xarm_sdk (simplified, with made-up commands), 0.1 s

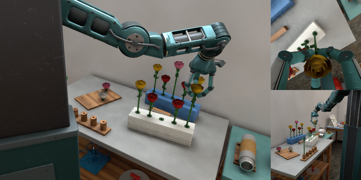R -2 -585 229, -3 5 -100, -87 49 5, 11, tips 0 -12 149, 12 7 149, -14 8 149. Base. Camera -537 -71 583, 80 -38 -46, -39 -92 8
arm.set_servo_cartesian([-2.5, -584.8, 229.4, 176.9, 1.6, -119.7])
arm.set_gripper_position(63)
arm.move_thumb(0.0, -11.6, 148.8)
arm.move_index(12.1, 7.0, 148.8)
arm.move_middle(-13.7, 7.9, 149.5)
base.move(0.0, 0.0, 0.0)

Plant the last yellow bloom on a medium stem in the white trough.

arm.set_servo_cartesian([-2.5, -585.0, 224.3, 176.9, 1.5, -119.7])
arm.set_gripper_position(0)
arm.move_thumb(0.0, -8.4, 146.9)
arm.move_index(7.9, 2.9, 146.6)
arm.move_middle(-7.7, 1.9, 145.5)
